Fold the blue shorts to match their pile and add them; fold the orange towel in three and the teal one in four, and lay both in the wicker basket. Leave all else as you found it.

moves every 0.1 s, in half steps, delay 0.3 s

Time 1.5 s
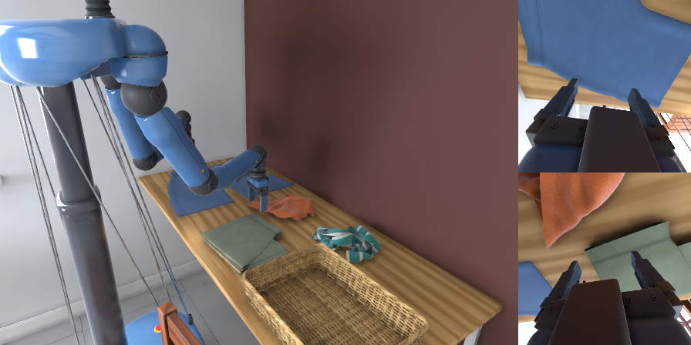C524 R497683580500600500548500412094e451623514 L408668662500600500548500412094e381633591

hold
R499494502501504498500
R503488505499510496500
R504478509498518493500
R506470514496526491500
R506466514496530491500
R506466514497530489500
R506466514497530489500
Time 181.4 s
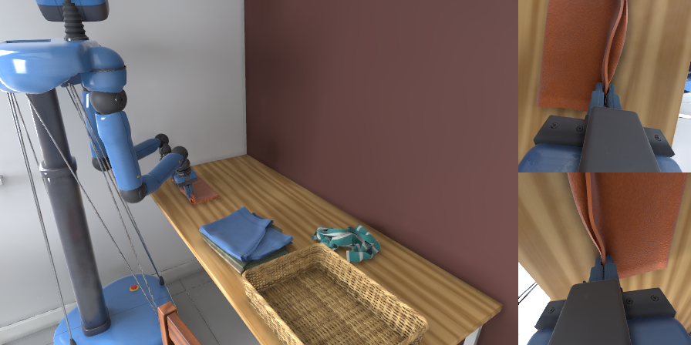C524 R416699632513599507585485550007e378650554 L391698675534589469415515450009e318651634

R500446500e500458500 L498448499e500458500
R500454500e500458500 L500454500e500458500
R500460500e500460500 L499460502e500458500
R500462500e500460500 L499462502e500460500
R500460500e500460500 L500460500e500460500
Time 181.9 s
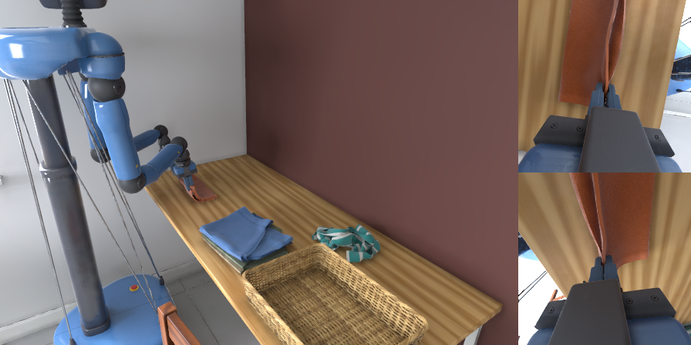C524 R417686631513599507585485550007e378639554 L391685675534589469415515450009e318639634

R500460500e501460498 L500458500e500460500
R500460500e501460498 L500460500e500460500
R500460500e499460498 L500462500e500460500
R500460500e499460498 L500460500e500460500
R500458500e501460498 L500458500e500460500
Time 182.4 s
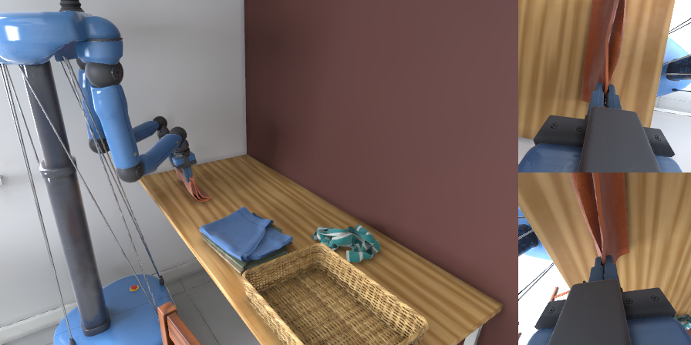C524 R417675632513599507585485550007e378628554 L391674675534589469415515450009e318628634

R500460500e499460498 L500460500e500460500
R500462500e499460498 L500462500e498460499
R501468498e499460498 L498468499e498460499
R501480498e499468498 L498478499e499468498
R500492500e499484498 Le498484499
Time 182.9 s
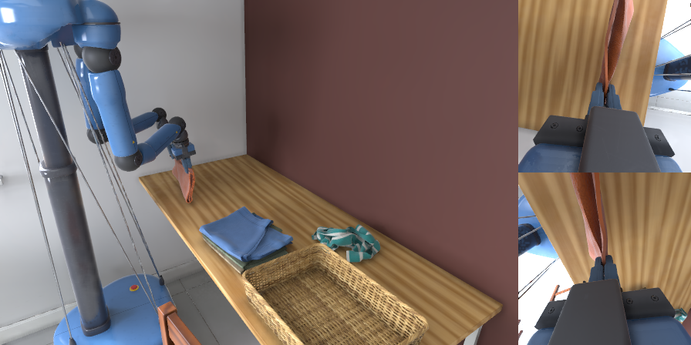C524 R417663632513599507585485550007e378616554 L392662675534589469415515450009e318617634

hold
R500498500
hold
hold
hold
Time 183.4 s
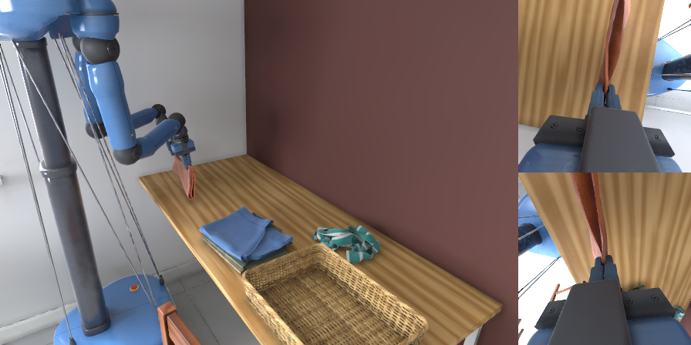C524 R417661632513599507585485550007e378612554 L391660675534589469415515450009e318612634

hold
hold
hold
hold
hold
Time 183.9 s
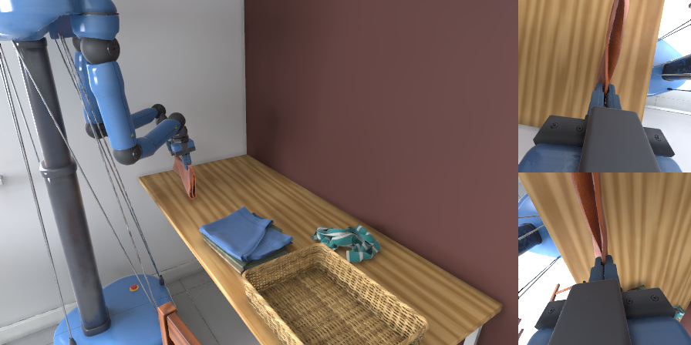C524 R416661632513599507585485550007e378612554 L391660675534589469415515450009e318613634

L500498500
hold
hold
hold
hold
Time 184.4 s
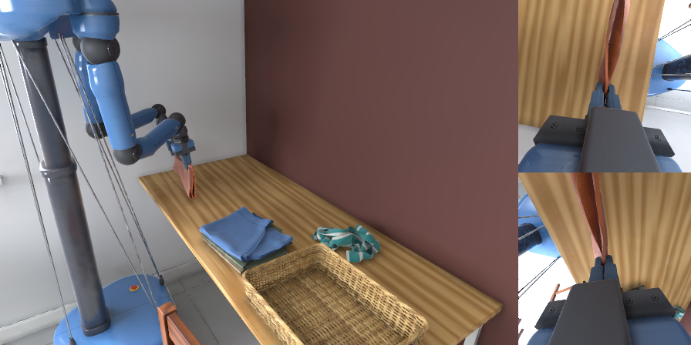C524 R417661632513599507585485550007e378612554 L391660675534589469415515450009e318613634

hold
hold
hold
hold
hold
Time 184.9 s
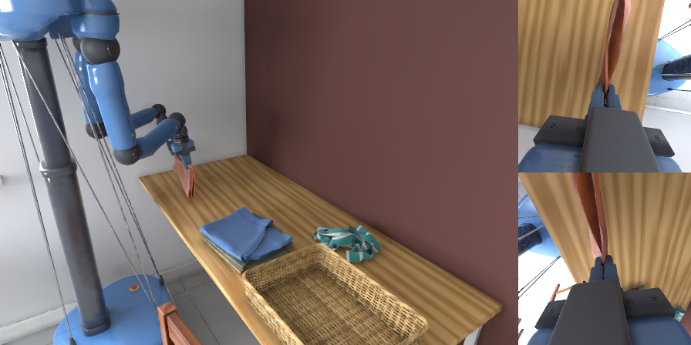C524 R417661632513599507585485550007e378612554 L391660675534589469415515450009e318613634

hold
hold
hold
hold
hold
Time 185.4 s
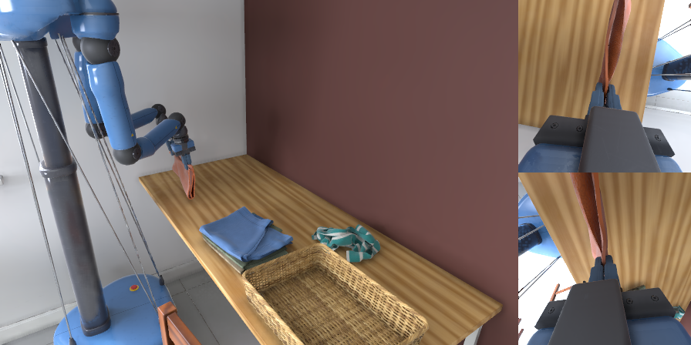C524 R417661632513599507585485550007e378612554 L391660675534589469415515450009e318613634

hold
hold
hold
hold
R513488491503500497500 L512488493503500497500
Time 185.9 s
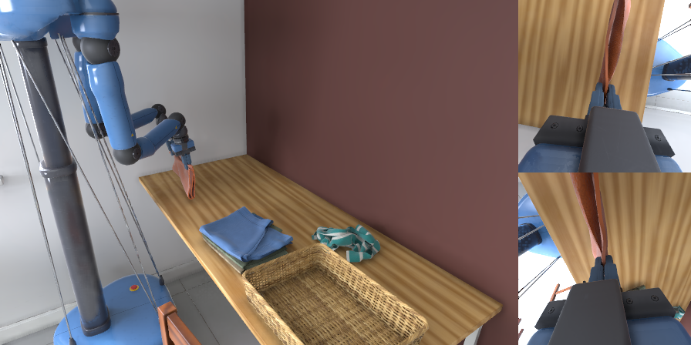C524 R417661632513599507585485550007e378612554 L391660675534589469415515450009e318613634

R528474483504500493500 L528474483505500495500
R543460473505500491500 L543458473507500491500
R555450466505498489500 L553448465505500489500
R562448464508498488500 L558446463506498487500
R564450464508498488500 L560448463506498487500
R565452462506498487500 L563452462506500487500
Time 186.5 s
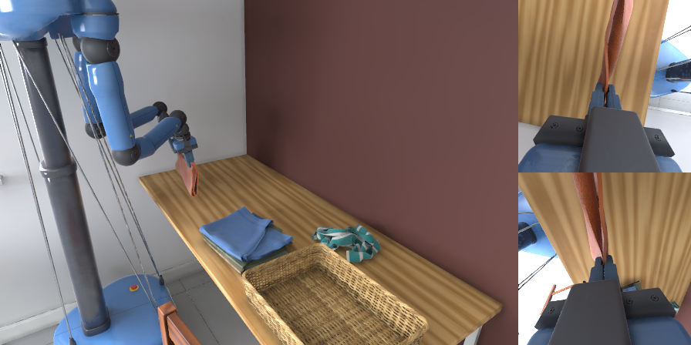C524 R424654627518598511584479549007e378612551 L399653671538588472416521451009e317613635

R565456460506498487500 L563454460508498488500
R568462459506498487500 L564460458508498488500
R570466459506498487500 L566464456506498487500
R570470458505496489500 L567470455505496489500
R572474458504496493500 L565474454504494493500
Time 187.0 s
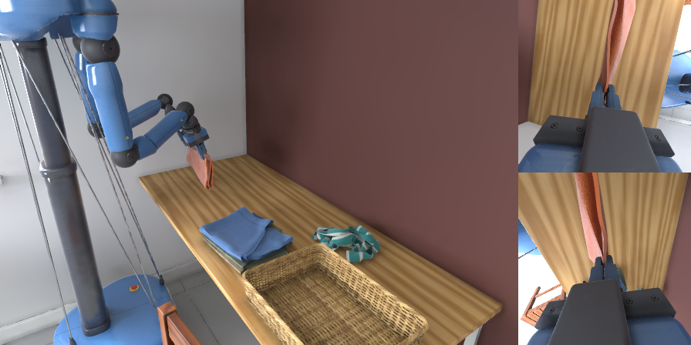C524 R442641617528594518580467549007e378613548 L416640660547585479419533451009e320613638

R572476458504494495500 L567476453503494497500
R571478456501494496500 L567476453503494497500
R571480456501494496500 L566478452501492496500
R572480458502494494500 L566480452501492496500
R570480458502494494500 L566478452504494495500
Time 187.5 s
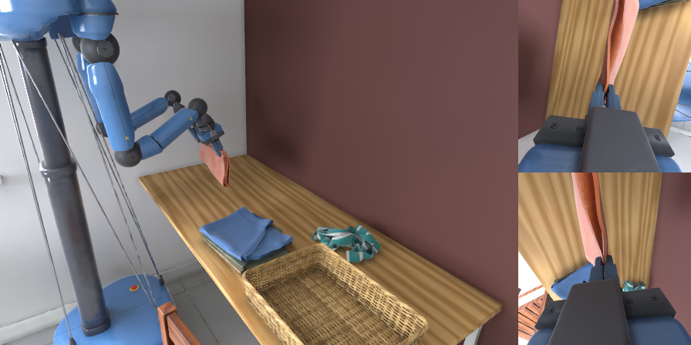C524 R462633605533592523576460551006e383612550 L434632647553583484424540449009e332612641

R571480456503494497500 L564478452504494495500
R573480456503494497500 L562482449501494496500
R573482456501494496500 L564482450501494496500
R571484456501494496500 L564484452503494497500
R570486458501494496500 L562486451503494497500
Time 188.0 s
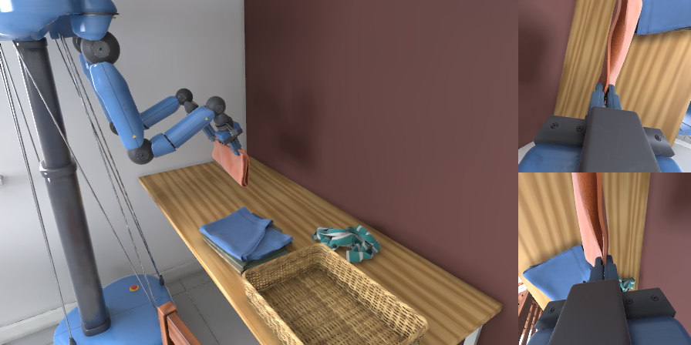C524 R482628593534590527572457555006e396610552 L453627633557582490428543445009e347609638

R572486458504494495500 L562484449502494494500
R573486456504494495500 L562486449502494494500
R571488456501494496500 L562488449503494497500
R573490456501494496500 L562490449503494497500
R573492456501494496500 L563490447503492497500
